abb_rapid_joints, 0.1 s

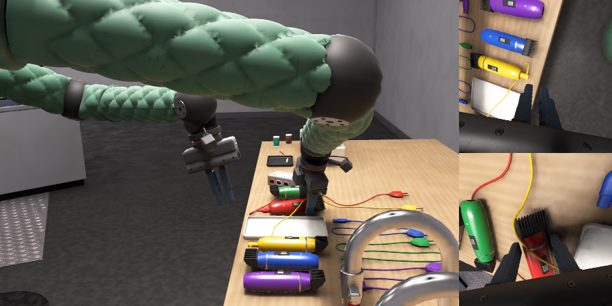R joints 73 43 -97 79 -92 48 -109, 915 -254 789, 22 31 -92, -54 -75 -38, 47. L joints 67 9 -88 105 59 -81 -49, 601 -258 895, 11 -24 -96, -59 77 -26, 11. Torso joints 744. Camera -39 -889 1213, 70 67 -24, 68 -73 -4
T_ROB_R: MoveAbsJ [73.0,42.7,-96.5,79.5,-92.2,48.3,-109.2], vmax, fine, tool0;
T_ROB_R: g_MoveTo 46.6;
T_ROB_L: MoveAbsJ [66.6,9.5,-87.7,104.7,59.2,-80.5,-48.7], vmax, fine, tool0;
T_ROB_L: g_MoveTo 11.4;
Set_torso [744.4];

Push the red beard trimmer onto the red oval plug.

T_ROB_R: MoveAbsJ [72.9,42.5,-96.5,79.2,-92.4,48.1,-109.2], vmax, fine, tool0;
